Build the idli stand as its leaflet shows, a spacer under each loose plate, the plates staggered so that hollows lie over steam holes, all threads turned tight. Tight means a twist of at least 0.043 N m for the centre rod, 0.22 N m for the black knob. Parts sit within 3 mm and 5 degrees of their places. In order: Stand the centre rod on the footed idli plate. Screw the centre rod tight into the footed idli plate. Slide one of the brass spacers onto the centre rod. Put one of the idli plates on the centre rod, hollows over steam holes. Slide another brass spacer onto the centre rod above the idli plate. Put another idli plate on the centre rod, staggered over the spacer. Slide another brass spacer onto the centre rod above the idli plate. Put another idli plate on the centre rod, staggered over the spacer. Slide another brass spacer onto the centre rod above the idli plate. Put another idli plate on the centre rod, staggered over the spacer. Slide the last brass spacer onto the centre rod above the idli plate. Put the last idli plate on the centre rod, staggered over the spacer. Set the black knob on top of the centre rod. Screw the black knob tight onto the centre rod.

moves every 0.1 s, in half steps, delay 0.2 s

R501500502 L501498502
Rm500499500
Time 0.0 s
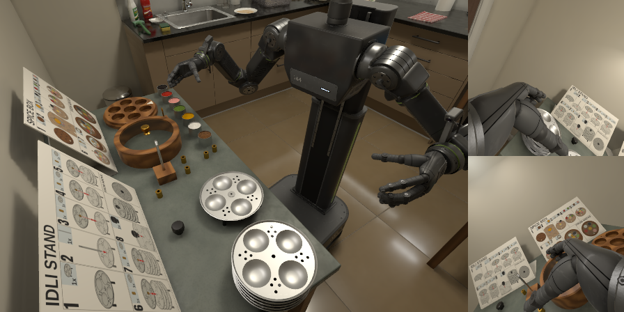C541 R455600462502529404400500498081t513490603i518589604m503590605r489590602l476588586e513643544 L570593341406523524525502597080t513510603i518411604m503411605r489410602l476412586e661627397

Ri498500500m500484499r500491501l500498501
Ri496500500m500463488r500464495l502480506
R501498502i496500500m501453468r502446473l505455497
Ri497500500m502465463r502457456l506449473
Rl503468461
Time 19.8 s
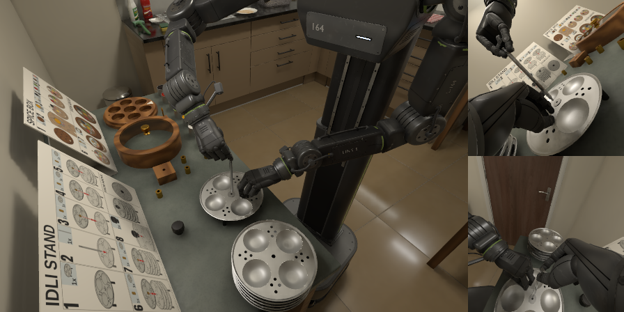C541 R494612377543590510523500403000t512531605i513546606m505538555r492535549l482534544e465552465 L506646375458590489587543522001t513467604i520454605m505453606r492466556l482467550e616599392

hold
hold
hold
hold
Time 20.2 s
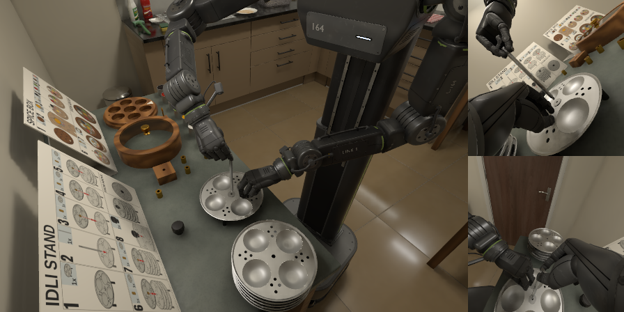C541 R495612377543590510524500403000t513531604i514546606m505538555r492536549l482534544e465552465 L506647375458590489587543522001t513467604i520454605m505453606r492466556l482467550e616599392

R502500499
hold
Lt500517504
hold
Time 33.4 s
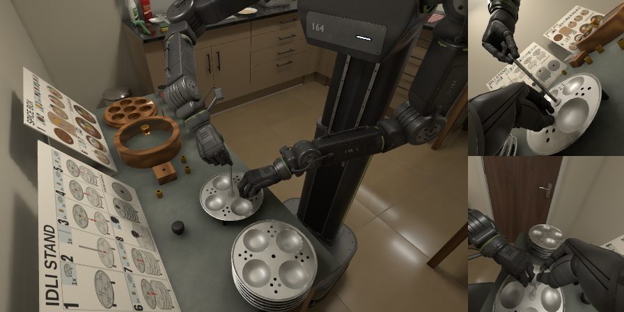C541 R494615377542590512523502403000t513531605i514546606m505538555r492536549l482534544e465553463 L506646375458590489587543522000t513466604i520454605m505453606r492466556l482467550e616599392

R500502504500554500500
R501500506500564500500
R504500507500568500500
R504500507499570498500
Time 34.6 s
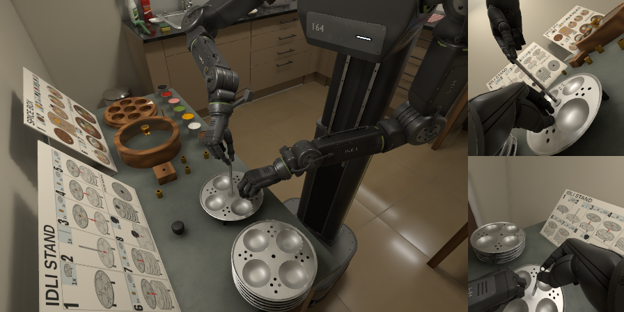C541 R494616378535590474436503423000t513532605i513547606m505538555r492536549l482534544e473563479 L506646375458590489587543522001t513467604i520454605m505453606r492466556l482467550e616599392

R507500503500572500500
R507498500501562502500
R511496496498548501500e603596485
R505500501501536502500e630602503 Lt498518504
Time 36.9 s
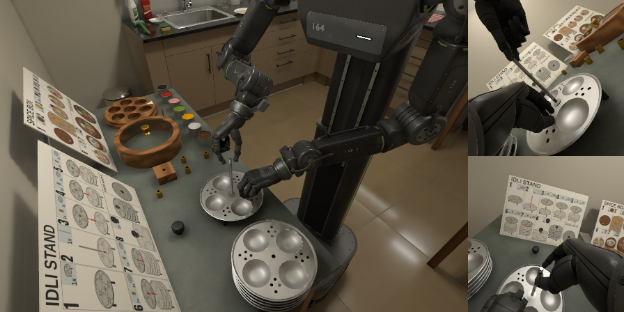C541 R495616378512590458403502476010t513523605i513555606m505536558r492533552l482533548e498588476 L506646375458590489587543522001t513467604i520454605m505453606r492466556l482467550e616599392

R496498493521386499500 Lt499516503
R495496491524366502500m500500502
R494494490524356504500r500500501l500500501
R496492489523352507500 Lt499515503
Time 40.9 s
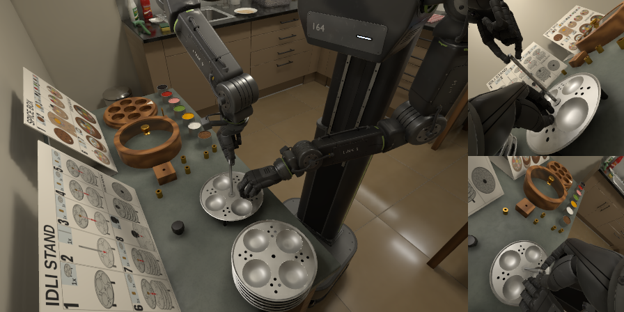C541 R495615378515593466462537585002t513528605i513550605m505536562r492533555l482533550e467525424 L506647375458590489587543522000t513466603i520454605m505453606r492466556l482467550e616599392

Rt500505498i500495498m500500499l500500499 Lt500514503
R502500499500506500500t501507497i501493497m500500497r500500498l500500498
R502500499500528500500t500509497i501492497
R504500500500558500500m500500497r500500497l501500498 L502510499t499515503
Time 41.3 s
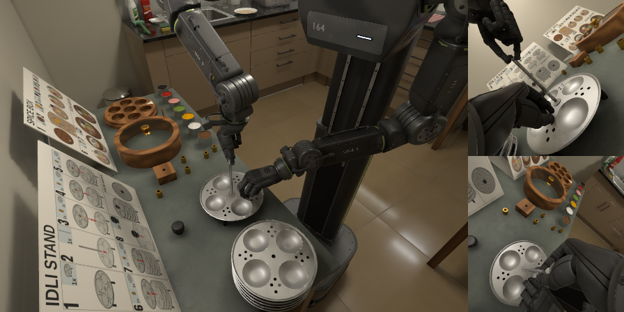C541 R495615378515593466462537585000t513529604i513548606m505536562r492533555l482533550e467525424 L506646375458590489587543522000t513465604i520454605m505453606r492466556l482467550e616598392

R507498500499596498500m500500497l501500498 Lt499516503
R509500499499624498500t501507499r500500498e496520512
R509500499500642500500e492518519
R508500498500650500500t503507498m500500498r500501498l500500498e492514519 Lt499516502
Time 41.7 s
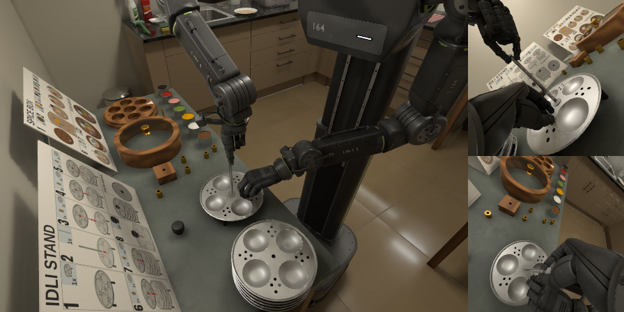C541 R495615377503593463493537592000t511531604i513548606m506537558r492533552l483533547e467527425 L506646375458590489587543522000t513466604i520454605m505453606r492466556l482467550e616599392

R509500495500654500500e492516521
R506500494500654500500e489510528 Lt499517502
R505500492499654498500e489508528
R503500493499654498500r499501499l500501499e488506531
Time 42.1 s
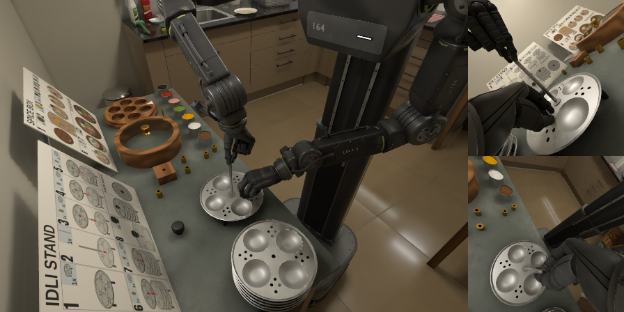C541 R495615377474593472562538568000t512531604i513548605m506537556r492534550l482533545e466529427 L506647375458590489587543522000t513466604i520454605m505453606r492466556l482467550e616598392

R500500493499654498500 Lt498516503
R500500493499654498500e488496531
R499500494499654498500
R497500495499654498500
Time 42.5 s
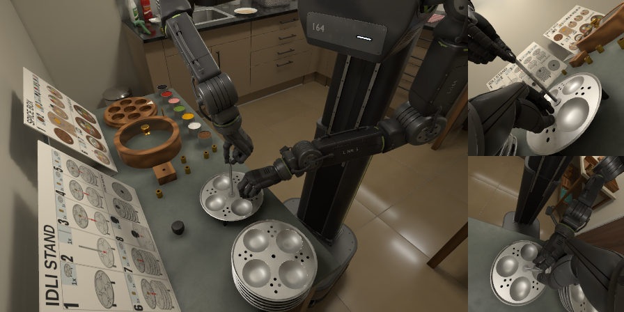C541 R495615377462592501592538498000t512531604i513548606m506537556r491535549l482534544e464530432 L506647375458590489587543522000t513467603i520454605m505453606r492466556l482467550e616599392

R495500496499654498500
R493500497499654498500e492500526 L503510501
R495500499497654499500t504507498m500501499
R493500500498654501500
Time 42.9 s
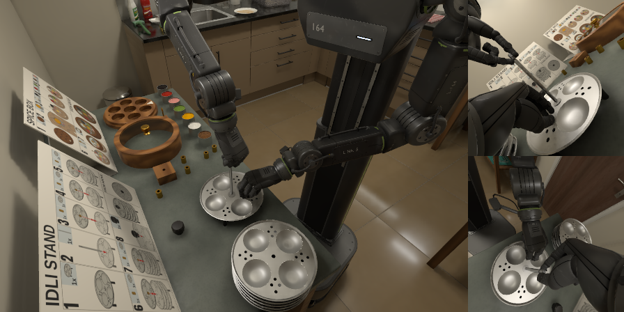C541 R495615377476592529560538430000t512531604i513548606m506537556r491535549l482534544e463529436 L506647375458590489587543523000t513467603i520454605m505453606r492466556l482467550e616599392

R494500501498654501500
R495500503498654501500e501532513
R494500506498654501500 Lt498515504
R495500508500654500500e505526497 Lt498514504
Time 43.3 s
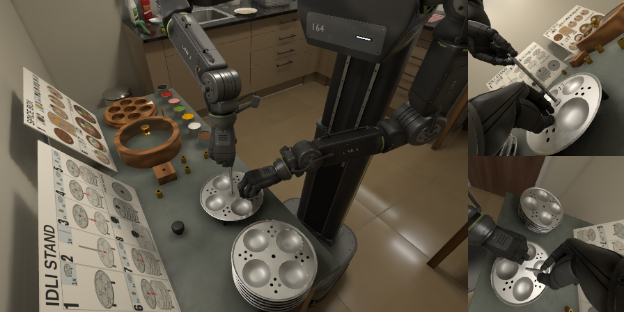C541 R495615377506592538487538408000t512531604i513548606m506538555r491535549l482534544e462532440 L506647375458590489588543523001t513467603i520454605m505453606r492466556l482467550e616599392

R497500507501654502500e507498473
R500500507501652502500e510468450
R501500506501640502500e512452439
R501500506501622502500e514460445 L503510498
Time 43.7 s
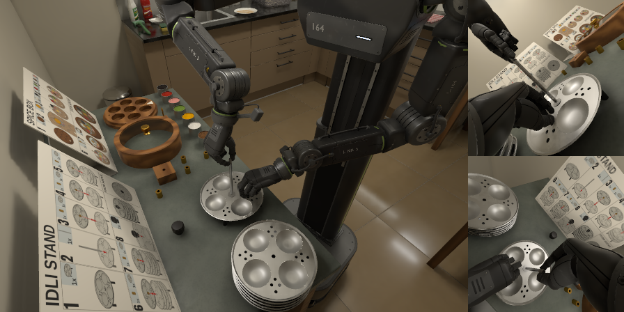C541 R494615377532592521423538449000t513531604i513548606m506538555r491535549l482534544e462536440 L506646375459590489588543522000t512466604i520454605m505453606r492466556l482467550e616599392

R502500503501582502500 Lt499515502
R502500503501546502500
hold
Lt499516503
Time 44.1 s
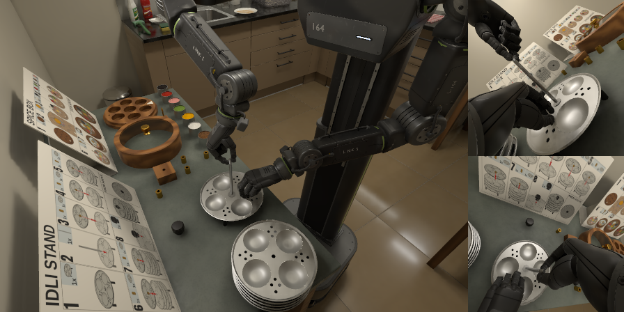C541 R494615377538593498408538503000t513531604i513548606m506538555r491535549l482534544e464530433 L506646375459590489588543522000t513466604i520454605m505453606r492466556l482467550e616599392

L503508501
Rt502505499i501494499
Rt502503499i501496499m500499501
Rt500501500i500499500m500500501 L504510500
Rt500500499i500500499m500501500
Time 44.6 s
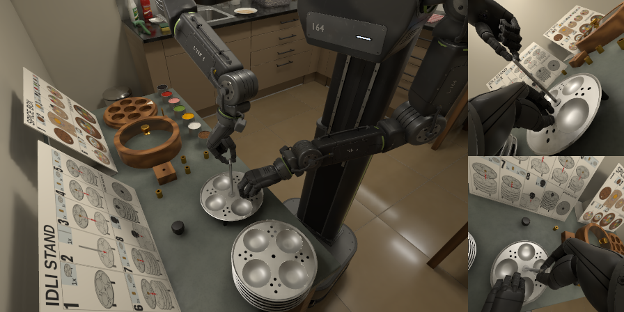C541 R494615377537593496408537508000t513530605i513548606m506538555r491535549l482534544e464529432 L506646375459590489588543522000t513466604i520454605m505453606r492466556l482467550e616599392

Rt500499500i499501500m500501499
Rt501498500i500502500
Rt501498500i500503500 Lt499516503
Rt500495500i499506499m500499501r500500501l500500501
Ri499506499m500500502r500500503l500499502
Ri499504500m500498504l501498503 Lt498517503
Ri500501500m500500503r500500503 Lt498517502
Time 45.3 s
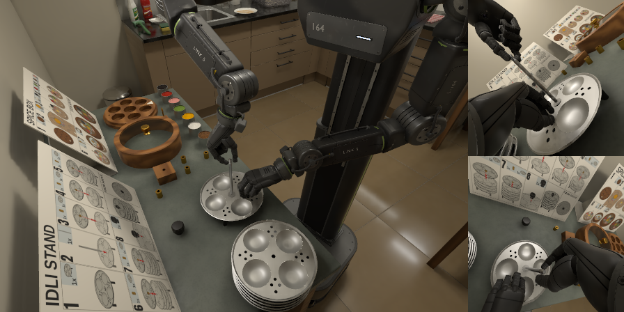C541 R494616377537593496408537508007t513526604i513553605m506538555r491535550l482534545e464529432 L506646375458590489587543522000t513466604i520454605m505453606r492466556l482467550e617599392

R502500499500496500500l501499502
R502500496500472500500m500500502r500500502
R503500493500440500500l500500501e499480498 Lt498517503
R503498493500404500500m499500502l500500501
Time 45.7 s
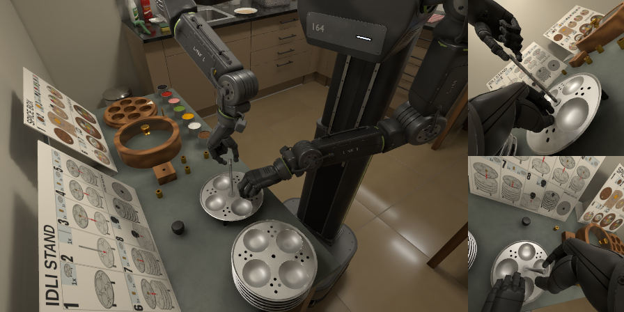C541 R494616377537593497408538507010t513524604i513555605m506537559r491535553l482532548e464529432 L506647375458590489587543522000t513467603i520454605m505453606r492466556l482467550e616599392

R505498492500376500500m499500502r500500501 L504510500
R505498492500358500500
R508500493500350500500l500501501e493484516
R507500496500346500500m500500501r500499501e492490519
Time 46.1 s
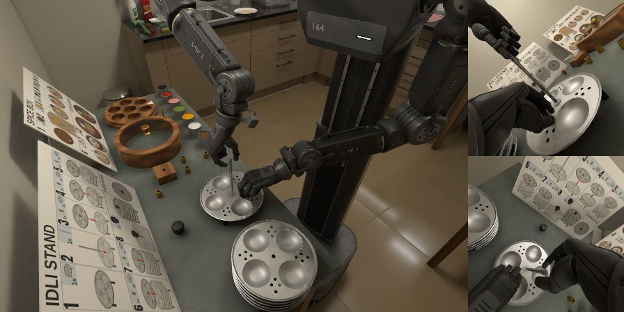C541 R495616377534593516417538460010t513524604i513555605m505537561r491535554l482532549e464526432 L506647375458590489587543522001t513467603i520454605m505453606r492466556l482467550e616598392

R507500496500346500500e495500515
R508498498497346499500e496498512
R508498498497346499500e499506505
R509498499497344499500
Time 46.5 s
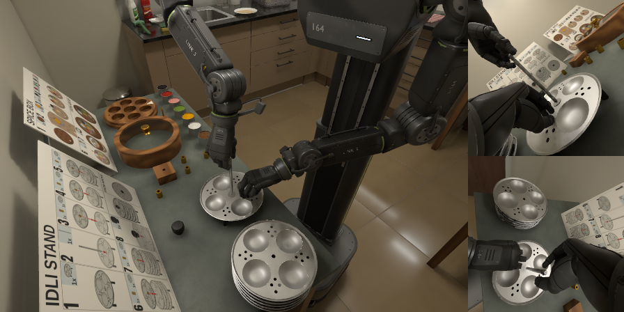C541 R495616377511592537474539412010t513524604i513555605m505537562r491534555l482533550e463524434 L506647375458590489587543522000t513467603i520454605m505453606r492466556l482467550e616599392

R508500502497344499500
R508500502499344498500
R508500505499346498500
R508498505499346498500 Lt498516504
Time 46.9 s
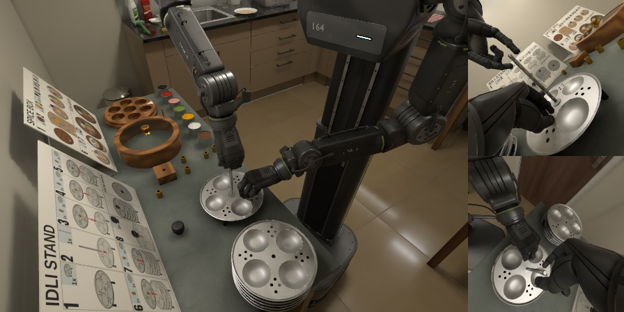C541 R495616377480592533550539422010t513524604i513555605m505537562r491534556l482533550e463524434 L506647375458590489587543522001t513467603i520454605m505453606r492466556l482467550e616598392

R506498506499344498500e510518478
R504500507499344498500e511512475 Lt499515503
R502500508499344498500e511506475
R500500507499344498500e511504475
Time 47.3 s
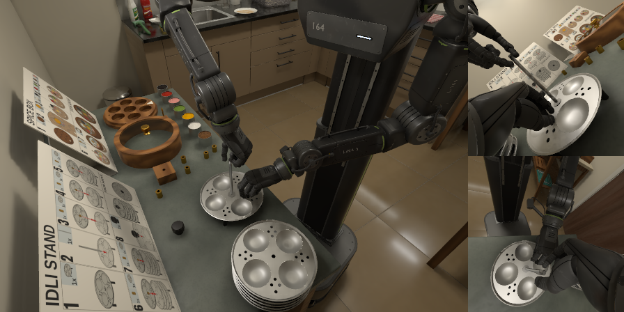C541 R495616377462592507591538486010t513524604i513555605m505537562r491534556l482533550e464527431 L506646375458590489587543522000t513466604i520454605m505453606r492466556l482467550e616598392

R499498505501344497500 Lt498516503
R495500508502344499500e513494471
R494500506500344500500e513484471 Lt498517503
R493500504500346500500e515474467
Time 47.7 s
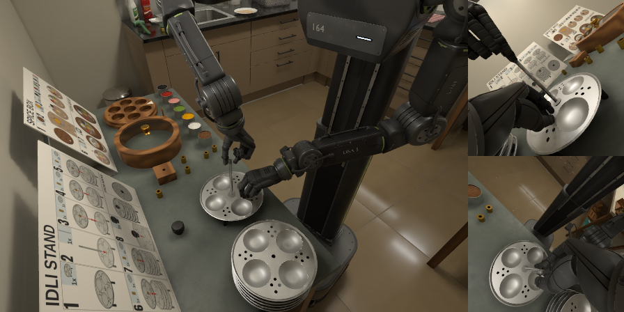C541 R495616377472593476571537559010t513524604i513555605m505537562r491534556l482533550e466528428 L506647375458590489587543523000t513466604i520454605m505453606r492466556l482467550e617599392

R494498501500348500500e512470474
R494498501501360502500
R496500500500378500500 Lt498517503
R496500500500416500500 L503510501
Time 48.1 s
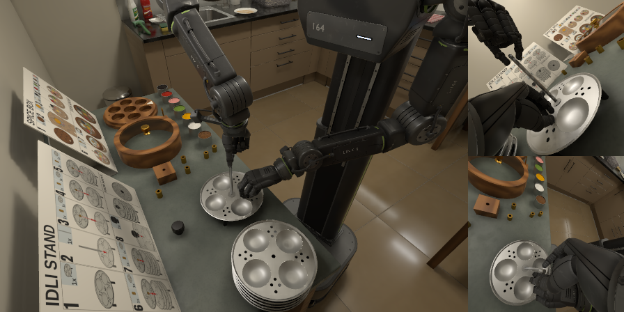C541 R495616377499593463503537593010t513524604i513555605m505537562r491534556l482533550e468525423 L506647375458590489587543522000t513466604i520454605m505453606r492466556l482467550e616599392

Lt498518503
hold
hold
Lt498518503
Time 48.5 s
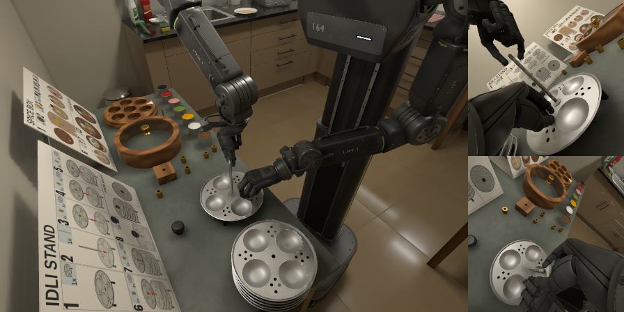C541 R495616377516593466462537585010t513524604i513555605m505537562r491534556l482533550e468522422 L506647375458590489587543522000t513466604i520454605m505453606r492466556l482467550e616599392

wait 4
R501498502t500505500i500496500
R502498503499500503500
Rt500505500i500496500 Lt498519503
Rt500505500i501496500
Rt500504500i501496500
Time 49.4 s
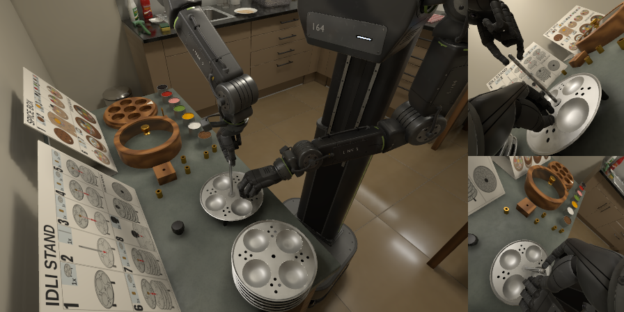C541 R495616377516593466461537584005t513527605i513553605m505537562r491534556l482533550e468522422 L506646375458590489587543522000t513466604i520454605m505453606r492466556l482467550e616599392

Rt500505500i501496500
Rt500501500i500499500
R500500500500506500500t500506498i500495498m500500499r500500499l500500499
R503500501500530500500m500500497r500500497l501500498e502500499
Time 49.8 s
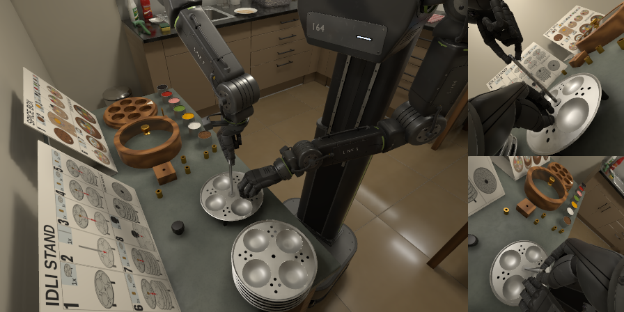C541 R495615378515593466461537584000t513530605i514549606m505537562r491534556l482533550e468522422 L506646375458590489587543522000t513466604i520454605m505453606r492466556l482467550e616599392

R504500500500560500500t501508497i501493498
R507498500500596500500m500500497l501500498
R507498500499624498500m500500497r500500498l500500498e495516510
R508500498499642498500t502508498r500500498l500500498
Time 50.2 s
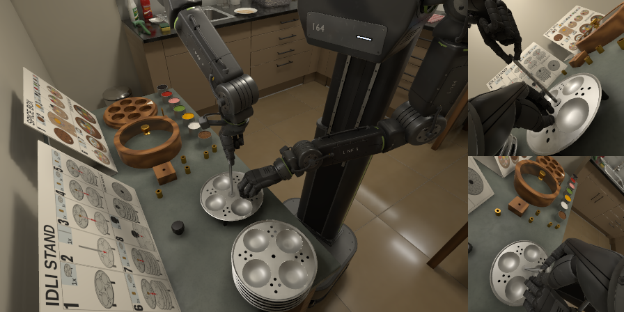C541 R495616377508593464478537590000t512531604i513548605m505537560r492534553l482533548e468522422 L506646375458590489587543522000t513466604i520454605m505453606r492466556l482467550e616599392

R508500498500650500500m500500497r500500498l500500498
R507500496500654500500r500501498l500501498e491514520 Lt497519503
R506500494500654500500e488506526
R506500494499656498500e488500526
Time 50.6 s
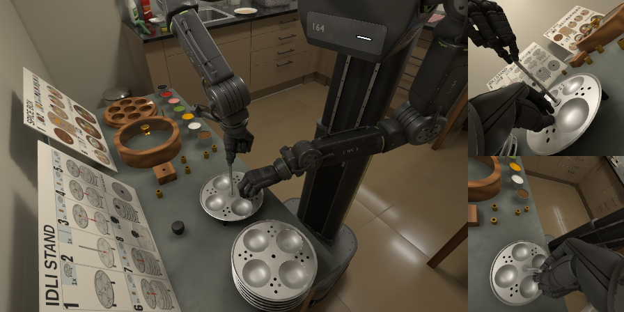C541 R495616377481593468546538580000t512531605i514548605m505537556r492533551l482533546e467525424 L506646375458590489587543522000t513466604i520454605m505453606r492466556l482467550e616599392

R503500493499656498500
R501500495499656498500r500501499
R500500493499654498500e490488522
R499500494499654498500e489492528
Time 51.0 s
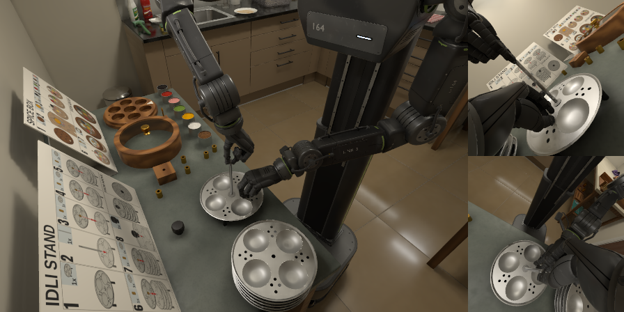C541 R495616377462592493591538518000t511531605i514548605m505537555r492534550l482534545e466526428 L506646375458590489587543522001t513467604i520454605m505453606r492466556l482467550e616598392

R499498494499654498500e487498533
R495498496497654499500
R496500498498654501500t504508498
R495500499498654501500
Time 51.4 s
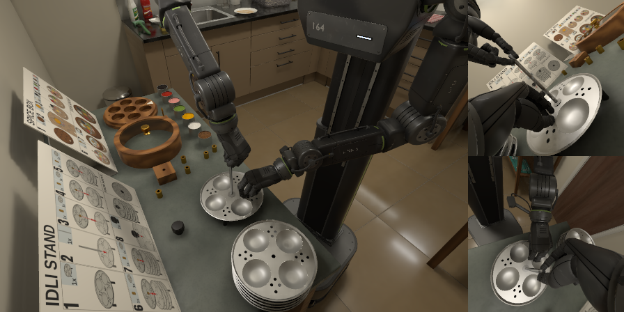C541 R495616377470592524573538444000t511531605i514548605m505537555r492535549l482534545e464525432 L506646375458590489587543522001t513467604i520454605m505453606r492466556l482467550e616598392

R495500499498654501500 L504510500
R494500501498656501500e494528525 Lt498519503
R494500501498656501500
R495500503498656501500e501534509
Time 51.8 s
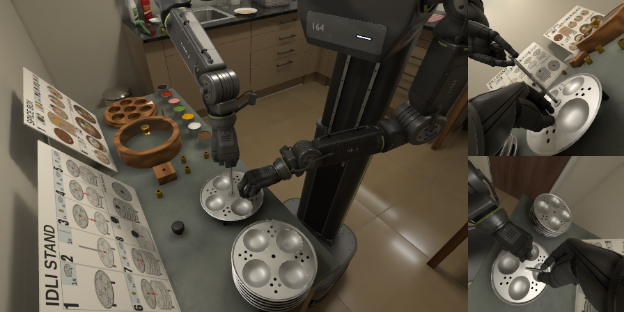C541 R495616377497592539507539408000t511532605i514549606m505537555r492535549l482534545e462527436 L506646375458590489587543522001t513467604i520454605m505453606r492466556l482467550e616598392

R496500505498656501500e503528498
R497500507499656503500e507518484 L504510500
R500500507499652503500e510496466
R501500506501640502500e513478452 Lt499518502
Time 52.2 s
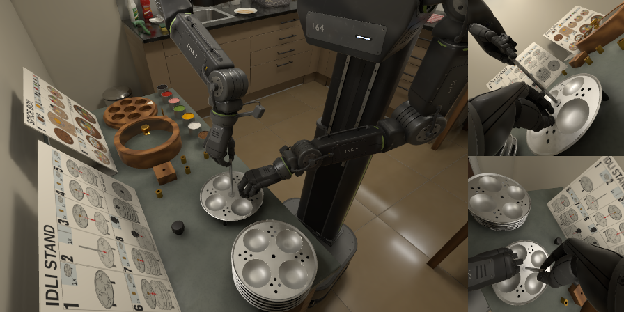C541 R494616377527592527435538435000t512532605i514549606m505537555r492535549l482534545e462532439 L506646375458590489587543522001t512467604i520454605m505453606r492466556l482467550e616599392

R501500506501620502500e513470452
R502500503501582502500
R501500502501546502500
hold
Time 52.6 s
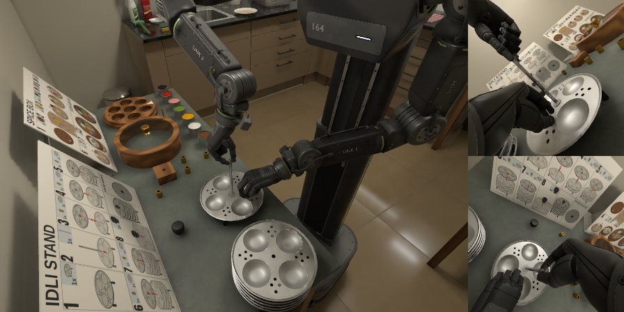C541 R494616377538593501408538496000t512532605i514549605m505537555r492535549l482534545e464530433 L506646375458590489587543522001t512467604i520454605m505453606r492466556l482467550e616599392

Rt504508497 Lt499517503
hold
L504510500
Rt503506498i500496498
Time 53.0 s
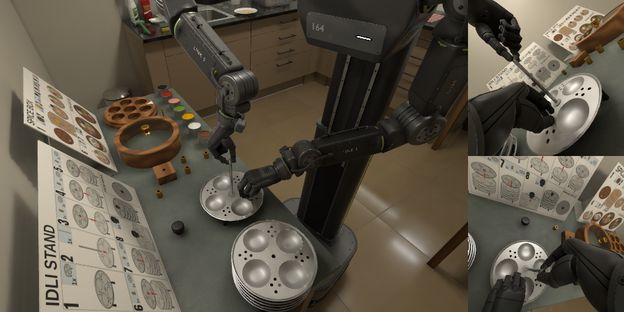C541 R494616377537593496408537509000t512531605i514548605m505537555r492535549l482534545e464529431 L506646375458590489587543522001t513467604i520454605m505453606r492466556l482467550e616599392

Rt501502500i500499500
Rt500499500i500501500 Lt499516503
Rt500499500i500501500
Rt500499500i500502500
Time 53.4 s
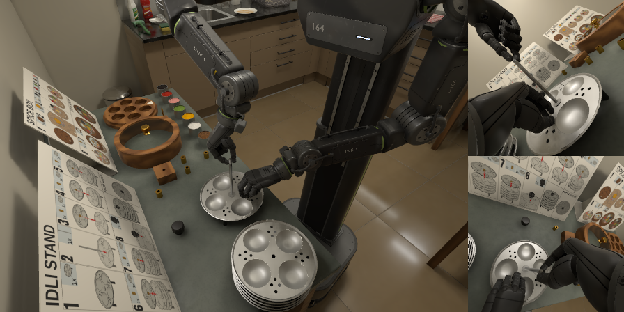C541 R494616377537593496408537509001t512529605i514549605m505537555r492535549l482534545e464529431 L506646375458590489587543522001t513467604i520454605m505453606r492466556l482467550e616599392

Rt501498500i500503500
R503498501t501494500i500506500m500500501r500500501l500500501 Lt499515503
Ri499505500m500501503r500499503
Rt500497500i499503500r500499504
Rm500501503r500499504l500500501 Lt499514504
R502500499500496500500m500500502r500500503l500500501
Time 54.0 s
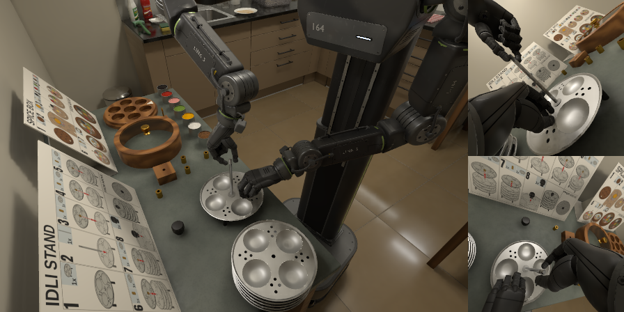C541 R494616377537593496408537509008t513524605i513554605m505537556r492535550l482534545e464529431 L506646375458590489587543522001t513467604i520454605m505453606r492466556l482467550e616599392

R501500497500472500500m500500502l500500501e501486495 Lt499514503
R501500495500440500500r500500502l500500501
R503500493500404500500m500500502l500500501
R503498493500376500500l500500501
